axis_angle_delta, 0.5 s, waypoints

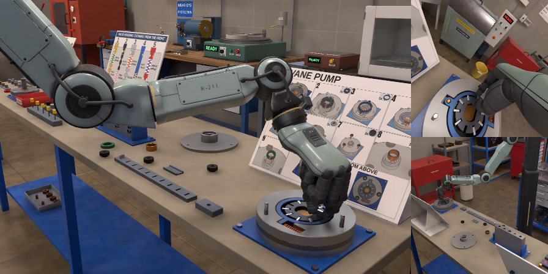R 734 124 67, 0 0 -100, 72 -69 1, 2, tips 19 42 148, 22 70 150, 8 54 76, -13 52 67. Base. Camera 622 -575 430, -14 94 -31, 99 15 0

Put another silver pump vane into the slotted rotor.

position: 0.0 0.0 0.0; gripper: 0.5; thumb: 0.0 -0.2 0.0; index: 0.0 0.2 0.0; middle: 0.0 0.0 0.0; ring: 0.0 0.0 0.0
base: 0.0 0.0 0.0
